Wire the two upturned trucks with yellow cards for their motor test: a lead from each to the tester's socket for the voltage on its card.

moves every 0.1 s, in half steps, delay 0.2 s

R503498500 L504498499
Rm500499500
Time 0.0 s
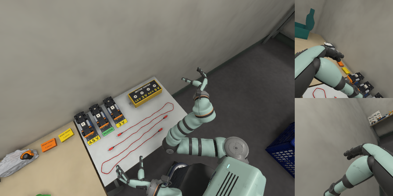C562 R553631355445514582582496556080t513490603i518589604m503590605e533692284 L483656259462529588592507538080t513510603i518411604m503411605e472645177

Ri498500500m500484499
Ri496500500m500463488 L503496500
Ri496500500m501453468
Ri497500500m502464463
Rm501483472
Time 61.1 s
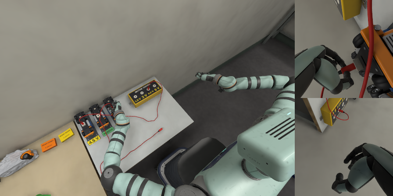C562 R592684400494543590400497495017t514519590i514560592m505537563e685640346 L439710350417543535465508407003t515473591i516453592m505462552e465663245

Lt500502499i499498499
Lt499508501i498490499m500501504
Lt498511501i498487500m500502506
Lt499506500i499491500m500501507
Lt500500499i500497500m500500505
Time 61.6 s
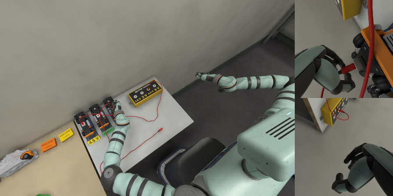C562 R591684400494543590400497495017t514519590i514560592m505537563e685640346 L439710350417543535465508407012t515479591i515446591m505463554e465663245

Lm500499504
Lt500498500
Lm500500502
hold
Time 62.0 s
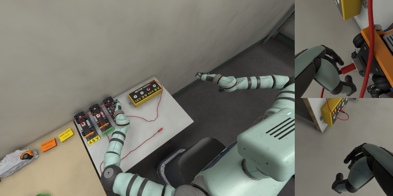C562 R592684400494543590400497495017t514519590i514560592m505537563e685640346 L439710350417543535465508407017t514482590i514440591m505463561e465663245

Lm500500501
L507492495m500500501
L522484487501500498500
L538478479501498489500
L550474472503494481500
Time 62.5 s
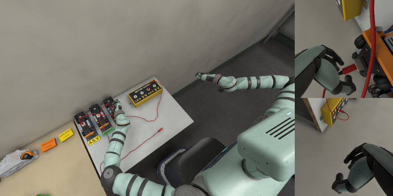C562 R591684400494543590400497495017t514519590i514560592m505537563e685640346 L441709349417543535465508407016t514481590i514440591m505464562e465663245

L556474470504492475500e491484482
L550480472504490471500
L542486474504490466500
L542490474505490464500
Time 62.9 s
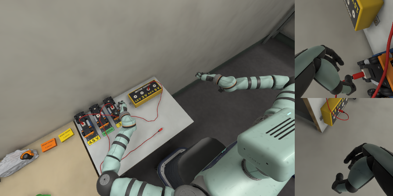C562 R592684400494543590400497495017t514519590i514560592m505537563e685640346 L452705344423555532471515405016t514481590i514440591m505464563e463660240

L543490472505490464500
L544494471504490466500
L544496471504490466500
L546498472504490466500e497500483
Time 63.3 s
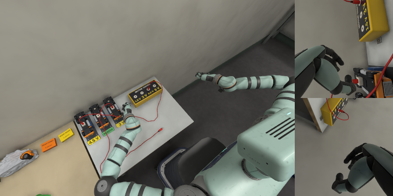C562 R591684400494543590400497495017t514519590i514560592m505537563e685640346 L462704338438573529485524404016t514481590i514440591m505464563e462659235

L547500470504490466500e497500483
L545502469504490466500
L545504469505490464500
L545506469505490464500
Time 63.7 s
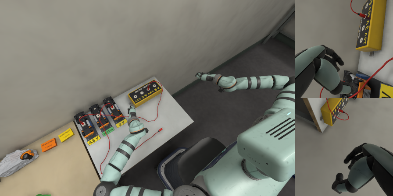C562 R592684400494543590400497495017t514519590i514560592m505537563e685640346 L473704331457586527499529404016t514481590i514440591m505464563e461659231

L545508469504490466500
L544510471504490466500
L541512472504490466500
L541514472504490466500
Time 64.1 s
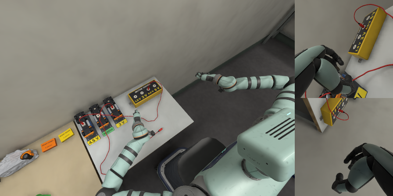C562 R592684400494543590400497495017t514519590i514560592m505537563e685640346 L484707325480594527515531406016t514481590i514440591m505464563e462662226

L541514472506490467500
L540516473506490465500e508518475
L538518474505490464500e508518475
L537518476504492466500
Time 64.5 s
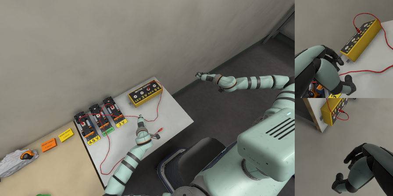C562 R592684400494543590400497495017t514519590i514560592m505537563e685640346 L494710319503595530530528409016t514481590i514440591m505464563e463667220

L534520477504490466500
L531520478504490466500
L531522480504490466500
L529522483504490466500
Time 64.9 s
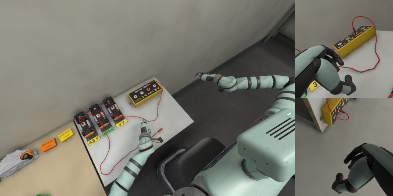C562 R592684400494543590400497495017t514519590i514560592m505537563e685640346 L503715314525591534544521413016t514481590i514440591m505464563e466672214

L525524486506490467500
L522526487506490467500
L521526490504490466500
L517528493504490466500
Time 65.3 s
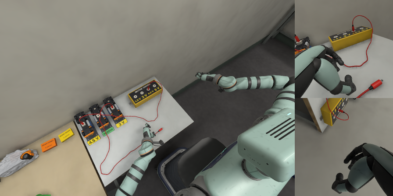C562 R592684400494543590400497495017t514519590i514560592m505537563e685640346 L509720311545580540555510417016t514481590i514440591m505464563e470679208

L514526494506492471500
L511522496503494481500
L508514497501496489500
hold
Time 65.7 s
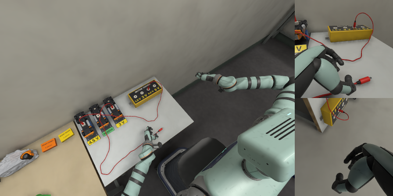C562 R592684400494543590400497495017t514519590i514560592m505537563e685640347 L513726310559566546562499421016t514481590i514440591m505464563e476686203

hold
hold
L518512509498502504500
L535528520495502506500
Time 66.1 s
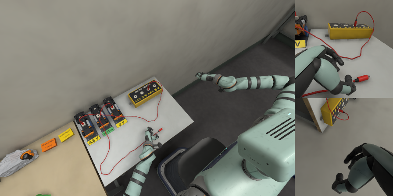C562 R592684400494543590400497495017t514519590i514560592m505537563e685640347 L514728310561564546562497422016t514481590i514440591m505464563e478688202

L538530522495502506500e520534535
L533526519497500505500e519528530
L526522515498500504500e520524523
L520518510t500497500i500502500
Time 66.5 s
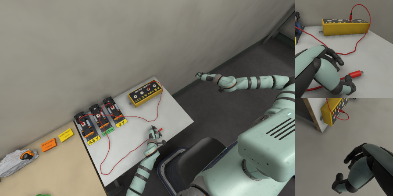C562 R592684400494543590400497495017t514519590i514560592m505537563e685640347 L521734314559568544561497421016t514481590i514440591m505464563e481694208

L509516505t500495500i500504500
L503514499i500504500
Li500504500
L499500497t500498500i500504500
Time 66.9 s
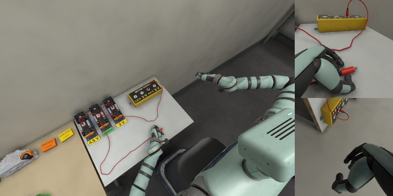C562 R592684400494543590400497495017t514519590i514560592m505537563e685640347 L524738317558569543561498421012t514478590i514443591m505464562e485698211

Li500504500
Lt500502500i500504500
Lt500503500i501504501
Li501504501
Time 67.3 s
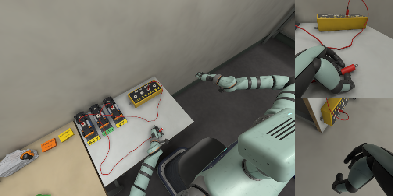C562 R592684400494543590400497495017t514519590i514560592m505537563e685640347 L524739316558569543561498421008t514476591i515447591m505464562e485698211

Li501505500
L501498498i500506500
Li500505499
Lt500499500i500501500
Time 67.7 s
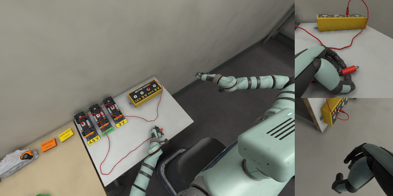C562 R592684400494543590400497495017t514519590i514560592m505537563e685640347 L524739316558569543561497421008t514479591i516452592m505464562e485699211

Lt501488496i502509494m500500498
L501496498t502479490i504516487m500500497
L501488498t503474485i505521481
L498476499m500500497
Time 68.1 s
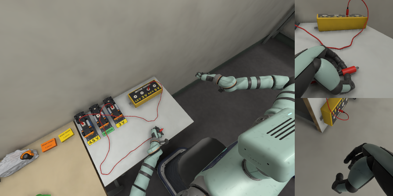C562 R592684400494543590400497495017t514519590i514560592m505537563e685640347 L524739316558569543561498421004t514476590i516456591m505463562e486699211

L498460499t504475484i506523480
L501450498i506523478m500500497
L502466496i506524477
L501486498
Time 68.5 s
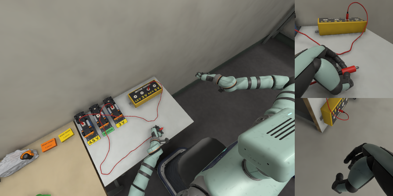C562 R592684400494543590400497495017t514519590i514560592m505537563e685640347 L524733317558569543562498421002t514474591i516455593m505463558e484697211

Lm500500497
hold
hold
L500492500500504504500m500499498
L499484502501508512500
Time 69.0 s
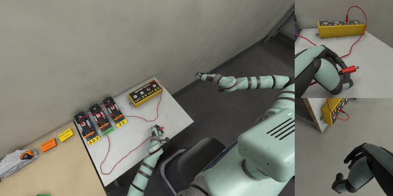C562 R592684400494543590400497495017t514519590i514560592m505537563e685640347 L524730317558569543561498421002t514473591i516454593m505463555e483696211

L497476505503512521500
L497470510502516528500
L495468515503518530500
L492468521502518532500
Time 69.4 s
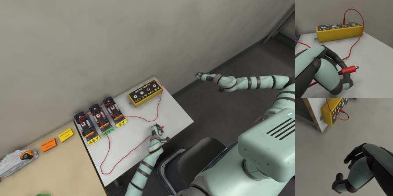C562 R592684400494543590400497495017t514519590i514560592m505537563e685640347 L524728317554574541557504418002t514473591i516454593m505462553e480694214

L492470525502518532500
L489470530503520530500e472462551
L486470536503520530500e473458554
L483472538502518532500e480462553
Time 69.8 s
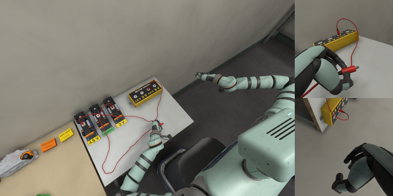C562 R592684400494543590400497495017t514519590i514560592m505537563e685640347 L521722322539585535542517411002t514473591i516454593m505462553e475688223

L481474542502518532500e485464553
L482474545502518532500e486462554
L481476546503518530500e491460554
L477478549504518531500
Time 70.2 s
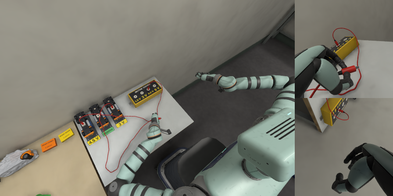C562 R592684400494543590400497495017t514519590i514560592m505537563e685640346 L517716331523592532523527406002t514473591i516454593m505462553e470679234

L476480551503518533500
L478482552502518532500
L476482553503518530500
L476484553503518530500
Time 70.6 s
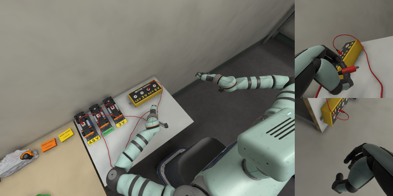C562 R592684400494543590400497495017t514519590i514560592m505537563e685640346 L512712343504595532502532405002t514473591i516454593m505462553e468671246

L476488553502518532500
L476490551502518532500
L476492551504518531500e513466545
L477492549504520531500e516466544
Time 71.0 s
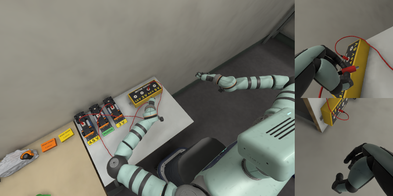C562 R592684400494543590400497495017t514519590i514560592m505537563e685640346 L506710355485593534481531407002t514473591i516454593m505462553e470663256

L477494546502518532500
L477498545502518532500
L478502543503518530500
L477502540503518530500
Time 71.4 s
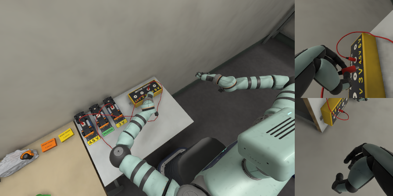C562 R592684400494543590400497495017t514519590i514560592m505537563e685640346 L500709367468587539461525411002t514473591i516454593m505462553e473656266

L477506536503518533500
L481508533504518531500
L483512529502516528500
L482516527502514523500
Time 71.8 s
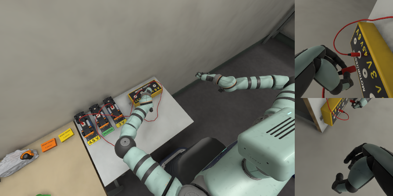C562 R592684400494543590400497495017t514519590i514560592m505537563e685640346 L494710377454576546443515419002t514473591i516454593m505462553e478653274

L486516520502510514500
L490512511501504507500
L494504504
hold
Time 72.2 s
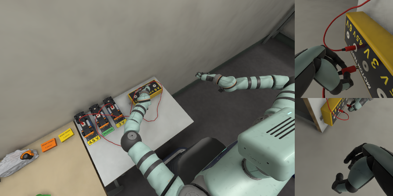C562 R592684400494543590400497495017t514519590i514560592m505537563e685640346 L490714384447567552433505426002t514473591i516454593m505462553e484654279

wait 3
L500498496
hold
L500498496i507524476
hold
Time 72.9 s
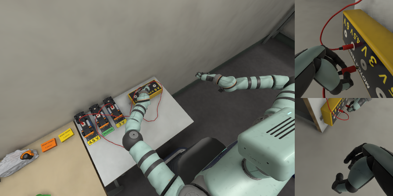C562 R592684400494543590400497495017t514519590i514560592m505537563e685640346 L490715385446566552433504426002t514473591i516454593m505462553e485654280

hold
L503504495499500502500
L505510494
L504510496499500502500
L502506496
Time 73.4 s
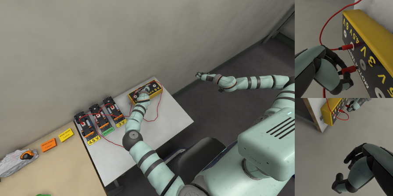C562 R592684400494543590400497495017t514519590i514560592m505537563e685640346 L490716385446566552433504426002t514473591i515455593m505462553e485655280

L500506496
L500504496
L499502497
hold
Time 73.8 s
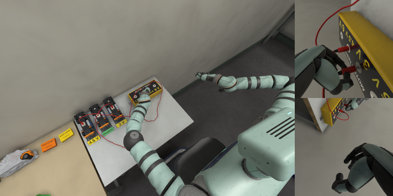C562 R592684400494543590400497495017t514519590i514560592m505537563e685640346 L490718385445566552433503426002t514473591i515454593m505462553e486657280

L499502497
hold
hold
L497508496
L496514494
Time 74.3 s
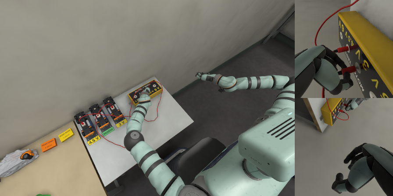C562 R592684400494543590400497495017t514519590i514560592m505537563e685640346 L490718385445566552433503426002t514473591i515454593m505462553e486657280

L496518494
L496520496
L496518496
Lt505477483i507524477
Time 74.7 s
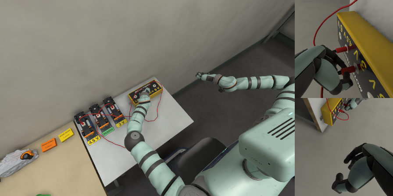C562 R592684400494543590400497495017t514519590i514560592m505537563e685640346 L490719384445566552433503426002t513473590i515454593m505462553e486658280

hold
hold
L498502495
L499494497
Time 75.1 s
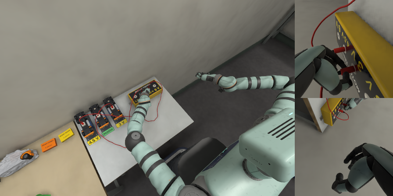C562 R592684400494543590400497495017t514519590i514560592m505537563e685640347 L490720385446566552433503426002t513473590i515454593m505462553e487659280

hold
L500494496
hold
hold
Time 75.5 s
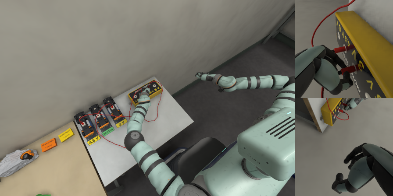C562 R591684400494543590400497495017t514519590i514560592m505537563e685640347 L490720385446566552433503426002t514473591i515454593m505462553e486659280

hold
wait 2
Lt502481488i505520484
Lt501493497i502508496
Lt500501500i500499500
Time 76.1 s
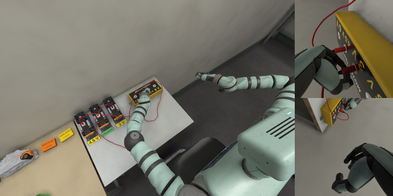C562 R592684400494543590400497495017t514519590i514560592m505537563e685640346 L490720385445566552433503426002t515473591i515454593m505462553e486659280

Lt500502500
Li499499499
Lt500502499i499499499
Lt500505500i499494499m500500501
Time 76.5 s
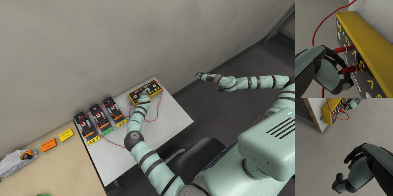C562 R592684400494543590400497495017t514519590i514560592m505537563e685640346 L490720384445566552433503426004t515474591i516452594m505462553e486658280

Lt499510500i498487498m500501505
Lt499507500m500502506
Lt499502500i499494499m500501506
Lt500498500i500499500m500500505
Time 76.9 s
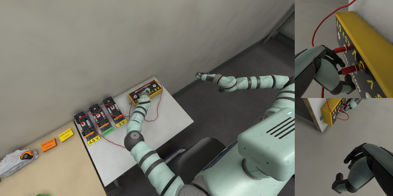C562 R592684400494543590400497495017t514519590i514560592m505537563e685640346 L490720384445566552433503426016t514482591i514443592m505463556e486658280

hold
hold
Lm500500502
hold
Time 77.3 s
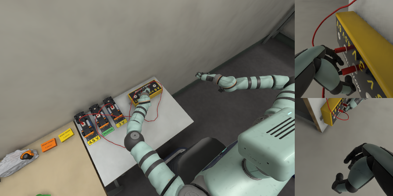C562 R592684400494543590400497495017t514519590i514560592m505537563e685640346 L490720384445566552433503426017t514481591i514440592m506464561e486658280

L502496496m499500502
L511486488
L524470474t500503500i500497500m500499500
L540452457t498509500i499492500m500500499
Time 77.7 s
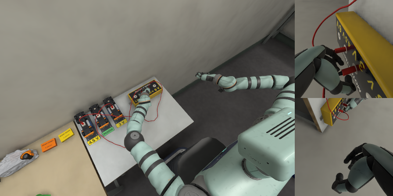C562 R592684400494543590400497495017t514519590i514560592m505537563e685640346 L491719384445566552433503426016t514481591i514440592m505464563e486658280

L552442446t499513504i499487504e464470473
L559438440t499511505i499489505
L563438438t500507504
L565436439
